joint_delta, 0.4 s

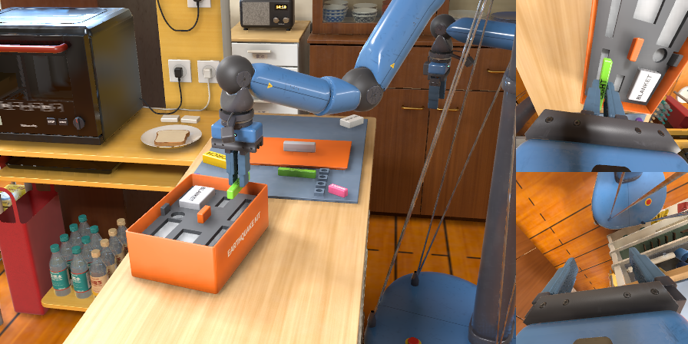R joints 1 -50 144 0 -94 -1, 145 -217 81, 0 0 -100, 0 100 0, 94. L joints 55 30 82 0 -111 -139, 383 648 146, 1 1 -100, 99 10 1, 13. Torso joints 754. Base. Camera -187 1694 707, 41 -81 -42, -90 -44 -3

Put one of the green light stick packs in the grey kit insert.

R498500500499500502500 L510497433500564478494 B500500500
